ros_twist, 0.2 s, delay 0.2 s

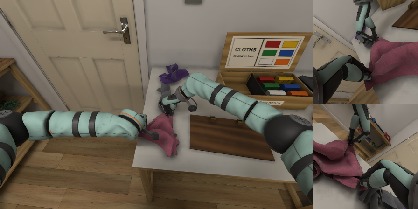R 589 1 48, 0 0 -100, 16 99 0, 0, tips 12 34 105, 18 42 105, 2 40 105. L 488 99 48, 0 0 -100, -100 1 0, 0, tips 13 -37 105, 19 -45 106, 4 -35 104. Base. Head 5 38. Camera 160 8 563, 68 7 -73, 9 -100 -1

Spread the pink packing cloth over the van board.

right_twist: {linear: {x: -0.023, y: -0.025, z: 0.085}, angular: {x: -0.01, y: -0.01, z: -0.09}}
right_gripper: {position: 0.000}
right_thumb: {thumb_x: 0.000, thumb_y: 0.000, thumb_z: 0.000}
right_index: {index_x: 0.000, index_y: 0.000, index_z: 0.000}
right_middle: {middle_x: 0.000, middle_y: 0.000, middle_z: 0.000}
left_twist: {linear: {x: 0.000, y: 0.002, z: 0.090}, angular: {x: 0.00, y: -0.01, z: -0.31}}
left_gripper: {position: 0.000}
left_thumb: {thumb_x: 0.000, thumb_y: 0.000, thumb_z: 0.000}
left_index: {index_x: 0.000, index_y: 0.000, index_z: 0.000}
left_middle: {middle_x: 0.000, middle_y: 0.000, middle_z: 0.000}
cmd_vel: {linear: {x: 0.000, y: 0.000}, angular: {z: 0.00}}
head: {pan: 0.00, tilt: 0.00}
